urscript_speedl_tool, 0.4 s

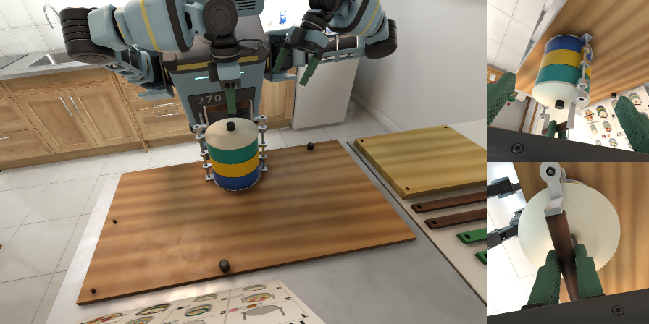R -53 286 553, -1 100 0, 16 1 -99, 17. L 117 261 677, -46 84 -29, 54 0 -84, 110. Base. Camera 1410, -5 66 75, 100 7 0

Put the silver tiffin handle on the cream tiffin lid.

speedl(in_tool([0.001, 0.000, 0.046, 0.00, 0.00, 0.00]), a=5) # right
rq_move(255) # right
speedl(in_tool([0.000, 0.000, 0.000, 0.00, 0.00, 0.00]), a=5) # left
rq_move(1) # left
set_base([0.000, 0.000, 0.000])
